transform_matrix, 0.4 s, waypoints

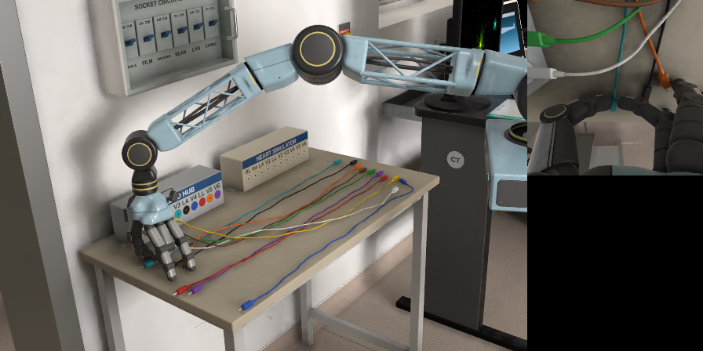R 937 225 11, -3 10 -99, -91 40 6, 7, tips 0 -17 158, 30 101 174, 0 13 160, -30 98 175. Base. Camera 259 1490 799, 27 -88 -38, -96 -27 -6
matrix: -0.408 -0.913 -0.026 0.937 -0.910 0.404 0.097 0.225 -0.078 0.064 -0.995 0.011; gripper: 0.007; thumb: 0.000 -0.017 0.158; index: 0.030 0.101 0.174; middle: 0.000 0.013 0.160; ring: -0.030 0.098 0.175
base: 0.000 0.000 0.000

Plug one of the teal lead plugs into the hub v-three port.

matrix: -0.407 -0.913 -0.012 0.938 -0.910 0.404 0.094 0.227 -0.081 0.049 -0.995 0.040; gripper: 0.014; thumb: 0.000 -0.020 0.158; index: 0.030 0.100 0.174; middle: 0.000 0.017 0.160; ring: -0.030 0.101 0.174
